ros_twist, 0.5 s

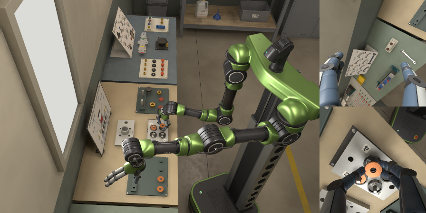R 415 -408 920, 0 3 -100, -38 92 2, 31, tips 0 -24 145, 12 23 147, -12 24 146. L 845 159 1351, 49 -4 -87, -87 -1 -49, 126, tips 0 75 145, 12 -74 147, -12 -74 147. Base. Camera 972 828 2561, -27 -63 -73, -93 35 4

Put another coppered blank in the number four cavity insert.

right_twist: {linear: {x: -0.001, y: 0.000, z: -0.005}, angular: {x: 0.00, y: 0.01, z: 0.00}}
right_gripper: {position: 0.016}
right_thumb: {thumb_x: 0.000, thumb_y: 0.000, thumb_z: 0.000}
right_index: {index_x: 0.000, index_y: 0.000, index_z: 0.000}
right_middle: {middle_x: 0.000, middle_y: 0.000, middle_z: 0.000}
left_twist: {linear: {x: 0.000, y: 0.000, z: 0.000}, angular: {x: 0.00, y: 0.00, z: 0.00}}
left_gripper: {position: 0.126}
left_thumb: {thumb_x: 0.000, thumb_y: 0.000, thumb_z: 0.000}
left_index: {index_x: 0.000, index_y: 0.000, index_z: 0.000}
left_middle: {middle_x: 0.000, middle_y: 0.000, middle_z: 0.000}
cmd_vel: {linear: {x: 0.000, y: 0.000}, angular: {z: 0.000}}
